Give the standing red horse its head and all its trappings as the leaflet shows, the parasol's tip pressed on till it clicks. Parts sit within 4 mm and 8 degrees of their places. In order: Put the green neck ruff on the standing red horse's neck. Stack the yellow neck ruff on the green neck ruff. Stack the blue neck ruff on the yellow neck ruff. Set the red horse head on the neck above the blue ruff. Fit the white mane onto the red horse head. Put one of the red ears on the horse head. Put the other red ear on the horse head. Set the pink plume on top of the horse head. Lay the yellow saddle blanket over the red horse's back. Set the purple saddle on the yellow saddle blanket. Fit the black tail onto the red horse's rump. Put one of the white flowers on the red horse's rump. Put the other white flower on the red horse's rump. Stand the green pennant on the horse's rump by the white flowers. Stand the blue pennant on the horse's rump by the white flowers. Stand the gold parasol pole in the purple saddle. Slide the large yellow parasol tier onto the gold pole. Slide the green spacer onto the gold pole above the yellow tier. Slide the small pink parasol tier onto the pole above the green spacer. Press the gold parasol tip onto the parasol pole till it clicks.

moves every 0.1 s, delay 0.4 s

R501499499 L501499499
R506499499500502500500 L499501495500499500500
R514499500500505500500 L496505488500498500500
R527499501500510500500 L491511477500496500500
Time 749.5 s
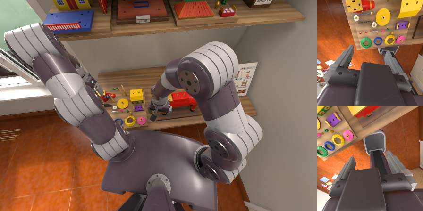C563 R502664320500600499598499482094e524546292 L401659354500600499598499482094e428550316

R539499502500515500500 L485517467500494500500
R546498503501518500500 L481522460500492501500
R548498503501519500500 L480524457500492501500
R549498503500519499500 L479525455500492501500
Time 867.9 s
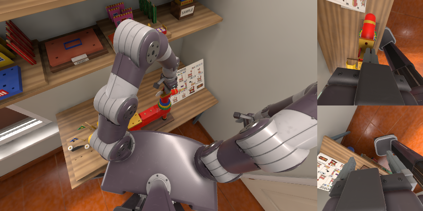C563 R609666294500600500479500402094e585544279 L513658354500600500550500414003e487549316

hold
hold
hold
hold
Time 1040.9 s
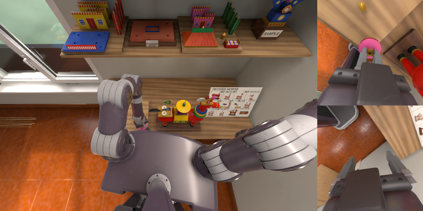C563 R615692283501600501552499585094e603566277 L467737325500600501587499550021e469614335

L514445503
L515445503
L515446502
L513454502
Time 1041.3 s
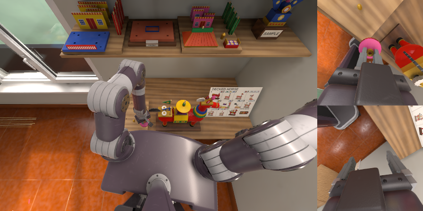C563 R615692283501600501552499585094e603566277 L473714327500600501587500550021e474590332

L511463503
L510467503
L510471503
L510478501
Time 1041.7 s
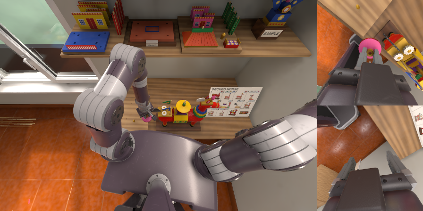C563 R615692283501600501552499585094e603566278 L480691329500600501587499550021e477567322

L508482500
L507482501
L507481502
L511480503
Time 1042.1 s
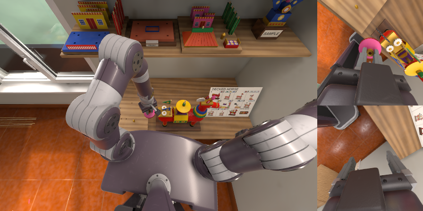C563 R615692283501600501552499585094e603566278 L485678330500600501587500550021e477555313

L524476506
L538473509
L548476511
L552482512
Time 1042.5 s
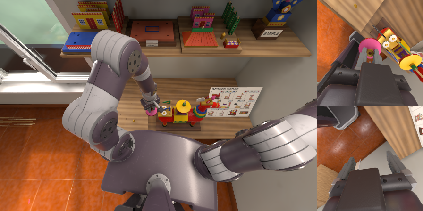C563 R615692283501600501552499585094e602566278 L489671331500600501587500550021e476549308

L553484514
L552485514
L551486513499501498500
L550488512
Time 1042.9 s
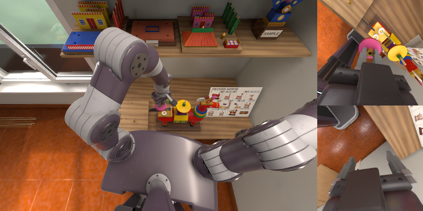C563 R615692283501600501552499585094e603566278 L505661335499600501587501550021e481546303

L544495511500500499500
L535503509
L521511505
L509514502
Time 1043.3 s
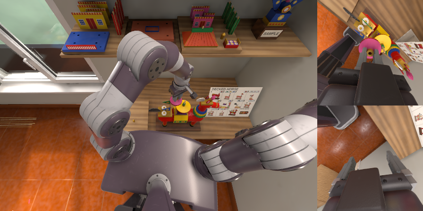C563 R615692283501600501552499585094e602565277 L528655341499600500587501549021e490549305

L501510500
hold
hold
hold
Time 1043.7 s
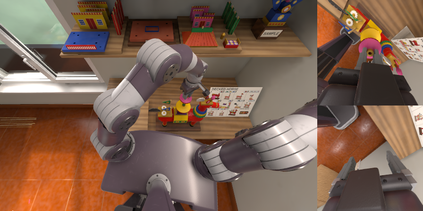C563 R614692283501600501552499585094e602565277 L540657344499600500587501549021e499556308

hold
hold
hold
hold
hold
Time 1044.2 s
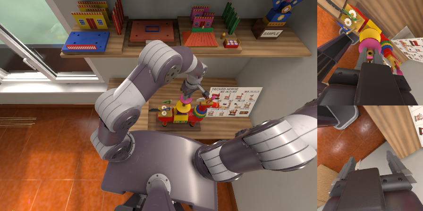C563 R615692283501600501552499585094e602565278 L541659344500600500587500549021e500557309

hold
L498499498
hold
hold
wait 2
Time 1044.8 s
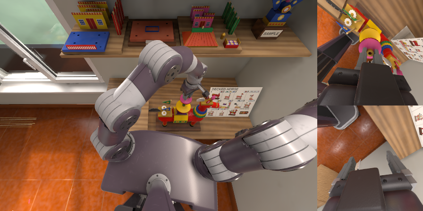C563 R614692283501600501552499585094e602565277 L541659344500600500587500549021e500557309

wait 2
L499500499
L499502499
L499504498
L499505498
L499504499
L499504499
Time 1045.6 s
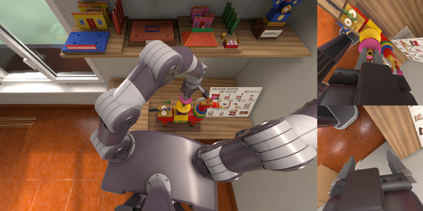C563 R614692283501600501552499585094e602565277 L541659344500600500587500549021e500557309

L498504499
L498504499
L498503499
hold
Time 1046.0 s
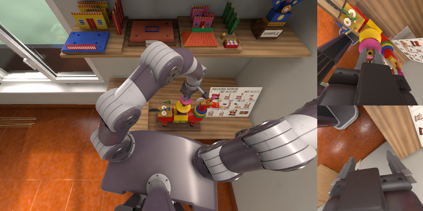C563 R614692283501600501552499585094e602565277 L541661344500600500587500549021e501558309

L499500499
hold
hold
L499506499
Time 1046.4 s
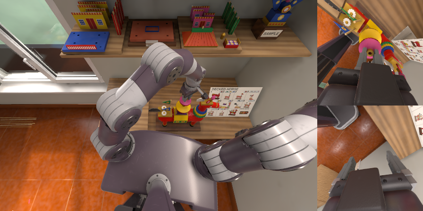C563 R614692283501600501552499585094e602565277 L541663344500600500587500549021e501559310

L499512499
L498516499
L498516500
L499512499
L499506499
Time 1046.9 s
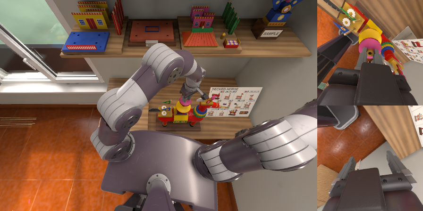C563 R615692283501600501552499585094e602565278 L541665344500600500587501549021e502560310

L499502499
L498500499
hold
hold
